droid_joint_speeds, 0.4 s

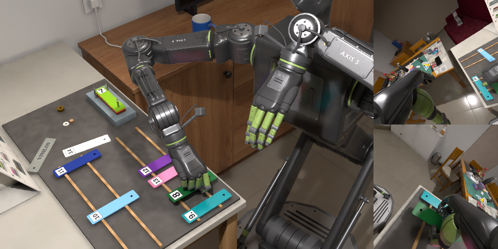R joints 80 55 -88 119 93 -52 -18, 392 -112 876, 0 -1 -100, 21 98 -1, 19, tips 17 23 107, 17 69 108, 6 45 63, -10 42 57, -22 41 51. L joints 131 36 -79 115 98 -101 81, 366 93 1191, 0 0 -100, -100 0 0, 96, tips 15 12 123, 21 -106 124, 4 -106 125, -13 -107 122, -28 -104 102. Torso joints 365. Base. Camera 1088 570 1945, -53 -54 -65, -67 74 -6

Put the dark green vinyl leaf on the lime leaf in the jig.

[0.09, 0.72, 0.16, 0.35, 0.03, -0.08, 0.30, 0.96, 0.000, 0.000, 0.000, 0.000, 0.000, 0.000, 0.000, 0.000, 0.000, 0.000, 0.000, 0.000, -0.001, 0.002, -0.002, 0.00, 0.00, 0.00, 0.00, 0.00, 0.00, 0.00, 0.00, 0.000, 0.000, 0.000, 0.000, 0.000, 0.000, 0.000, 0.000, 0.000, 0.000, 0.000, 0.000, 0.000, 0.000, 0.000, 0.000, 0.000, 0.000, 0.000]
